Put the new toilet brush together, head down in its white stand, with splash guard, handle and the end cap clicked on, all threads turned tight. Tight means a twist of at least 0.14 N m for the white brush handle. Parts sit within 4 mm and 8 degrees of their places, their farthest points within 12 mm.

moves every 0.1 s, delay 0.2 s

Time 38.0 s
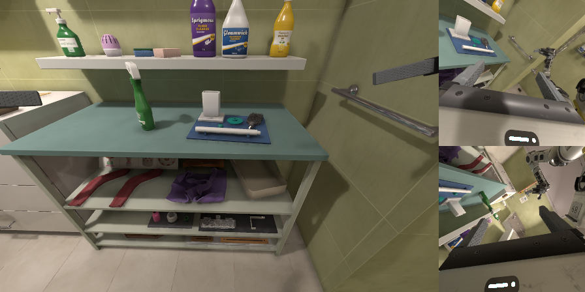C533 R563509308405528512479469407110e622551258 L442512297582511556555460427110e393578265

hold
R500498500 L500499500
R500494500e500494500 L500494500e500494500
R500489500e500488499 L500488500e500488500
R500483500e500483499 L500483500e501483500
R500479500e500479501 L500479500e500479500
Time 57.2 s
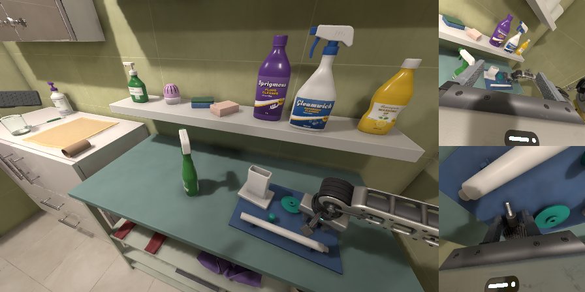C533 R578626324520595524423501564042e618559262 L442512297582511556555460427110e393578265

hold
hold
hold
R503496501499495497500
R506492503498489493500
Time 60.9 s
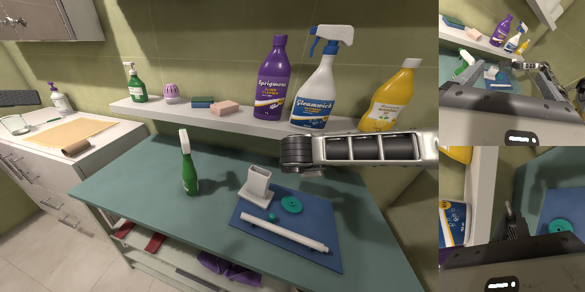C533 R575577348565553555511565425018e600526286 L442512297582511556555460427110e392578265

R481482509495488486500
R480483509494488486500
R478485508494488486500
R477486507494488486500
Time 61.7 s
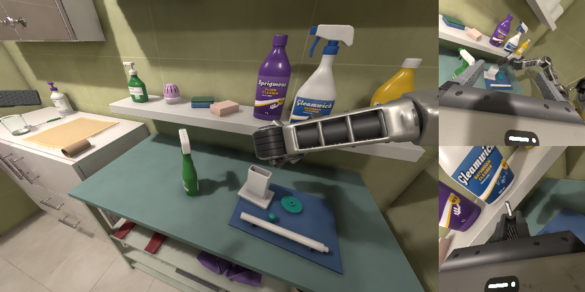C533 R558564355562537570560536428018e586516292 L442512297582511556555460427110e392577265

R471498500493490487500
R472500499493491488500
R475502498494492490500
R480502497495494492500
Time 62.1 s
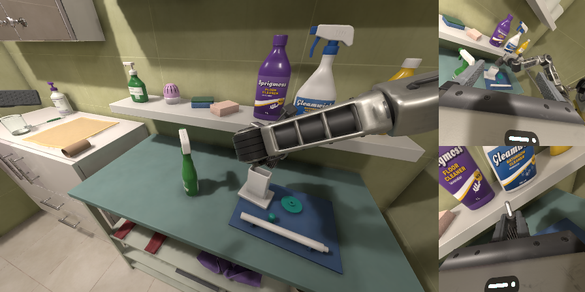C533 R546561356557532575576514436018e576512295 L442512297582511556555460427110e392577265

R489502498497497496500
R496501499
R500500500
hold
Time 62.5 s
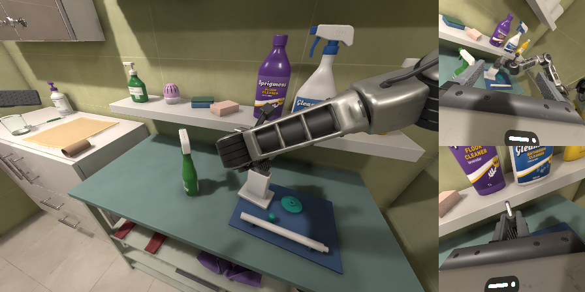C533 R537562355554531578582500443018e569511296 L442512297582511556555460427110e393577265

hold
R500500500
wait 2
R500503500501498498500
R499507499501496497500
R498509498
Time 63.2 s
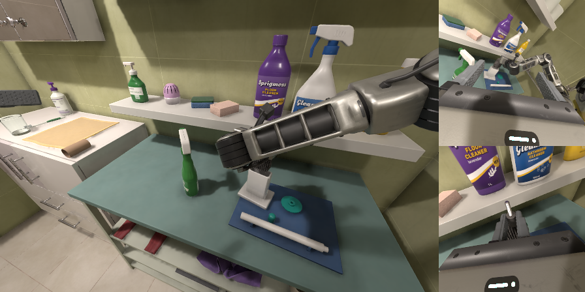C533 R537562355554531578582500443018e569511296 L442512297582511556555460427110e392578265

R498508497
R499508498
R500511500
hold
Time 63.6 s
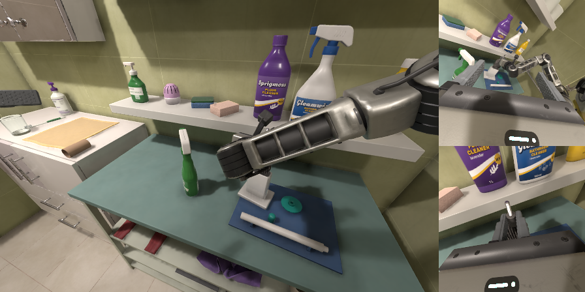C533 R537564355553528580584499446018e569513297 L442512297582511556555460427110e393578266

R501511501497499501500
hold
hold
R501501501
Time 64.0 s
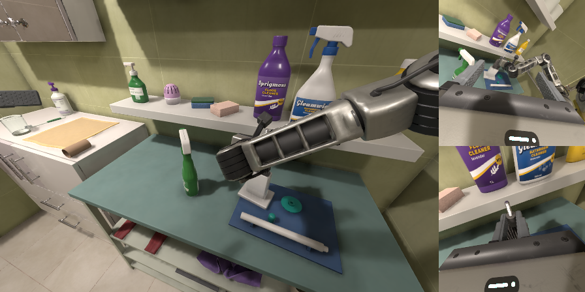C533 R536564355552526581584499446018e568513298 L442512297582511556555460427110e393578266

R501493501
R501491501
hold
hold
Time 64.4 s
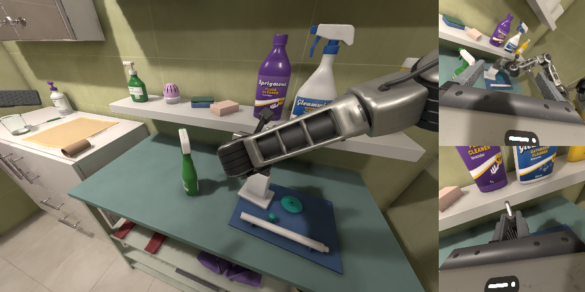C533 R536562355552529580584498446018e569511296 L442512297582511556555460427110e392577265

hold
hold
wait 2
R500502499501500500500
R500504499
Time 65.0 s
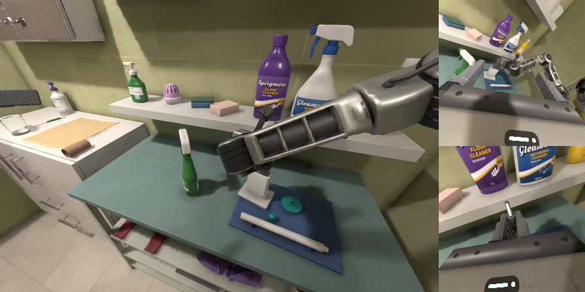C533 R536562355552529580584498446018e570511296 L442512297582511556555460427110e392577265

R502506503501501500500
R504507506
R502508504
R500508500
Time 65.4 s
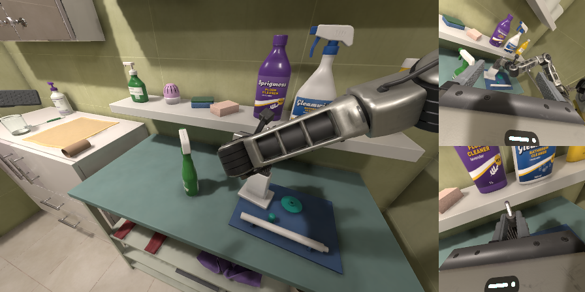C533 R537564355552528580584499445018e569512297 L442512297582511556555460427110e392577265

R499508498
R500508499498499501500
R500508500
hold
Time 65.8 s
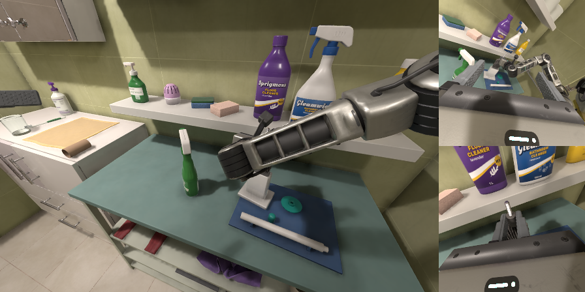C533 R537564356553526581584499445018e569513297 L442512297582511556555460427110e393578266

R500507500
R500499500
R500490500
R500488500
hold
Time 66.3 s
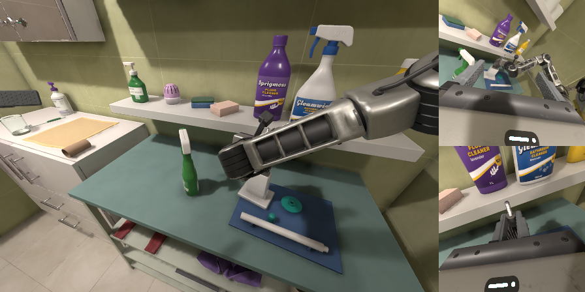C533 R537564356552527581584499446018e569512297 L442512297582511556555460427110e393578265

hold
hold
hold
hold
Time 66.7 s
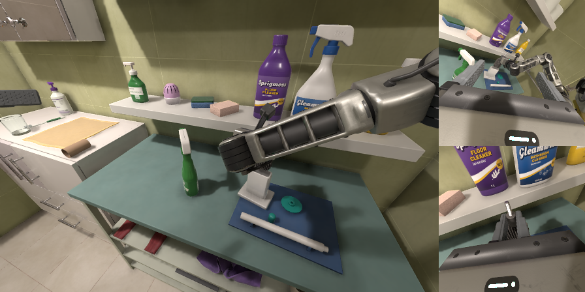C533 R537561356552528581584499446018e570510296 L442512297582511556555460427110e392577265

hold
R500504497
R499507495
R501509498
R502509502
R502508502
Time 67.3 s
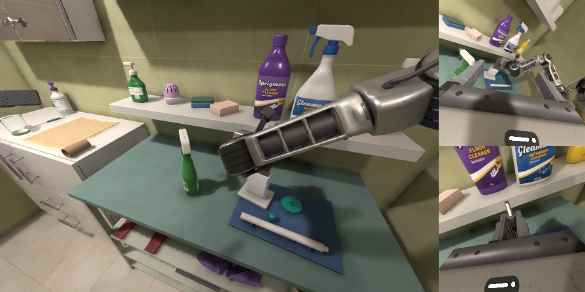C533 R537562354552528581584499446018e570511296 L442512297582511556555460427110e392577265

R500508500
R500509499
hold
hold
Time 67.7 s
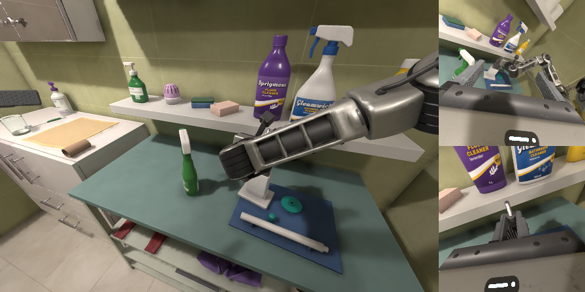C533 R537564355552527581584499446018e569513297 L442512297582511556555460427110e393578266

R501499501
R501490501
R501489501
R500494499
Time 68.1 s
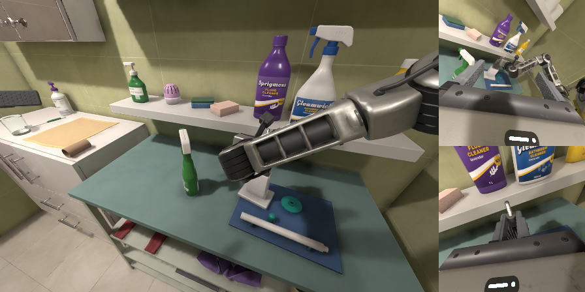C533 R537564355552527581584499446018e569512297 L442512297582511556555460427110e393578266

R499499499500500500500
R500499500
hold
hold
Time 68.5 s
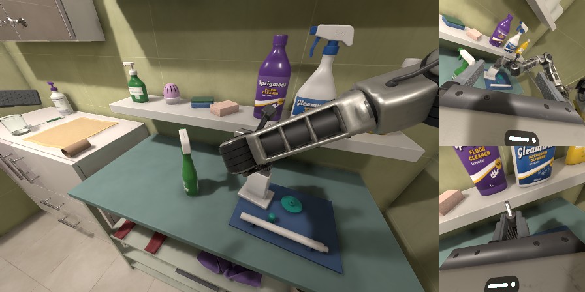C533 R537561355552529581584499446018e570510296 L442512297582511556555460427110e392577265

hold
R495504497
R492508495
R496509498
